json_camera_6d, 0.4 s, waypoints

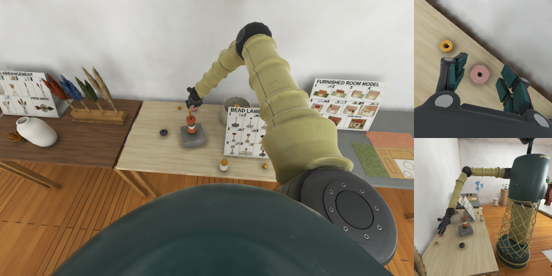R -96 -244 1216, -17 5 98, 95 -26 18, 70. Base. Head -30 55. Camera 917, 0 -57 -82
{"arm": {"position": [-0.096, -0.244, 1.216], "rotation": [-0.268, -0.963, 0.000, 0.948, -0.264, 0.176], "gripper": 0.070}, "base": [0.000, 0.000, 0.000], "head": [-0.523, 0.958]}

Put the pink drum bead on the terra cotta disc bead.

{"arm": {"position": [-0.100, -0.235, 1.249], "rotation": [-0.269, -0.963, 0.000, 0.948, -0.265, 0.176], "gripper": 0.070}, "base": [0.000, 0.000, 0.000], "head": [-0.520, 0.957]}
